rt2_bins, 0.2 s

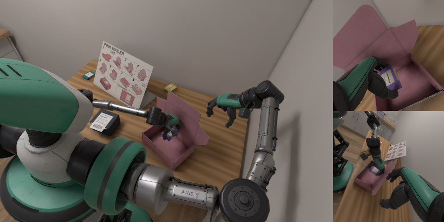R 379 -417 366, -1 1 -100, 37 93 1, 62, tips 15 8 124, 24 85 125, 6 85 125, -10 40 66, -22 39 59. L 402 -232 140, 1 0 -100, -91 41 -1, 75, tips 16 -2 124, 21 -92 125, 4 -93 125, -12 -93 121, -27 -88 109. Base. Camera -160 -376 937, 64 20 -74, 37 -93 6

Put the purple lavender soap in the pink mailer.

0 128 128 128 128 128 128 89 128 128 128 128 128 128 128 128 128 128 128 128 128 128 128 129 129 118 128 128 128 93 128 128 128 128 128 128 128 128 128 128 128 128 128 128 128 128 128 128
